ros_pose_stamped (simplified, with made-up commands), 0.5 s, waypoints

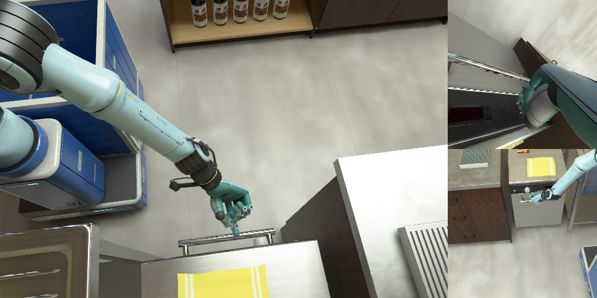R 594 656 649, 94 21 -25, -33 50 -80, 0, tips 25 53 95, 20 57 148, 8 51 89, -12 48 79, -26 46 71. Camera 707 613 1554, -38 4 -93, 13 99 -1
pose: {position: {x: 0.5935, y: 0.6564, z: 0.6486}, orientation: {x: -0.447, y: 0.653, z: -0.226, w: 0.568}}
gripper: {position: 0.0000}
thumb: {thumb_x: 0.0250, thumb_y: 0.0528, thumb_z: 0.0955}
index: {index_x: 0.0205, index_y: 0.0568, index_z: 0.1481}
middle: {middle_x: 0.0077, middle_y: 0.0515, middle_z: 0.0889}
ring: {ring_x: -0.0117, ring_y: 0.0477, ring_z: 0.0791}
little: {little_x: -0.0264, little_y: 0.0461, little_z: 0.0711}

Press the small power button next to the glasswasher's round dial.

pose: {position: {x: 0.5818, y: 0.7837, z: 0.6462}, orientation: {x: -0.507, y: 0.600, z: -0.169, w: 0.596}}
thumb: {thumb_x: 0.0253, thumb_y: 0.0530, thumb_z: 0.0960}
index: {index_x: 0.0207, index_y: 0.0573, index_z: 0.1480}
middle: {middle_x: 0.0069, middle_y: 0.0514, middle_z: 0.0894}
ring: {ring_x: -0.0117, ring_y: 0.0477, ring_z: 0.0790}
little: {little_x: -0.0264, little_y: 0.0461, little_z: 0.0710}
